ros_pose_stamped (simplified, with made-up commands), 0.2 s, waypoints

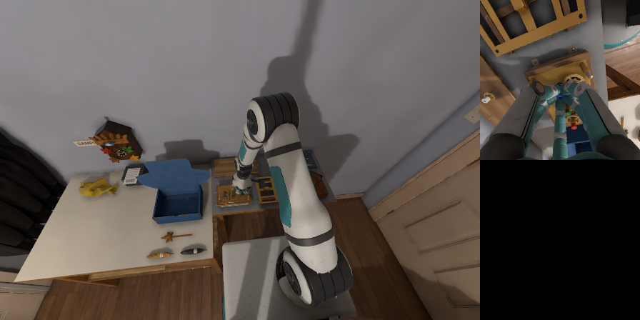R 509 112 943, 3 2 -100, -29 96 1, 6, tips 0 -11 145, 11 -4 146, 7 8 146, -6 9 145, -10 -3 146. Base. Camera 18 179 1829, 62 -7 -78, -11 -99 0
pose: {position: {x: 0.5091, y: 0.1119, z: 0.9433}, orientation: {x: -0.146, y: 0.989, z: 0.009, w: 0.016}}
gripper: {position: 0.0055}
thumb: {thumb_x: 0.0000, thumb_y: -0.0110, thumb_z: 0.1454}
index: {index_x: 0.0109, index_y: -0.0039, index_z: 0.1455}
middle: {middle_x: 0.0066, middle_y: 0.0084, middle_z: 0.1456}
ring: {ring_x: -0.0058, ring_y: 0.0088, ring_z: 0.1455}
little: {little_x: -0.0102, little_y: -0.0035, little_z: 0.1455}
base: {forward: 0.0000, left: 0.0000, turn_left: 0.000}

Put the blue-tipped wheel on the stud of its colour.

pose: {position: {x: 0.5091, y: 0.1119, z: 0.9393}, orientation: {x: -0.139, y: 0.990, z: 0.009, w: 0.018}}
gripper: {position: 0.0000}
thumb: {thumb_x: 0.0000, thumb_y: 0.0028, thumb_z: 0.1365}
index: {index_x: -0.0069, index_y: 0.0022, index_z: 0.1337}
middle: {middle_x: -0.0052, middle_y: -0.0064, middle_z: 0.1337}
ring: {ring_x: 0.0077, ring_y: -0.0056, ring_z: 0.1325}
little: {little_x: 0.0078, little_y: -0.0011, little_z: 0.1344}
base: {forward: -0.0003, left: 0.0000, turn_left: 0.000}
